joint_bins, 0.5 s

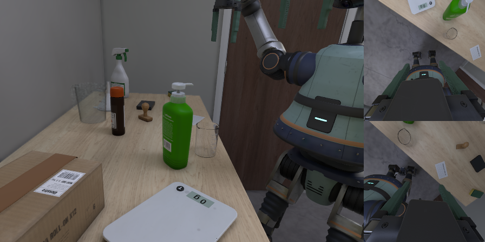R joints 20 137 15 105 -34 106 -158, 249 -337 347, 2 0 -100, 0 -100 0, 80. L joints 158 -7 -125 56 -14 105 -130, 347 -22 392, 0 0 -100, 0 -100 0, 80. Torso joints 335. Camera 928 266 353, -61 -72 -34, -77 63 5

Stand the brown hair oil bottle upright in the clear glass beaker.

96 93 129 124 66 83 129 255 128 128 128 129 128 127 128 255 129
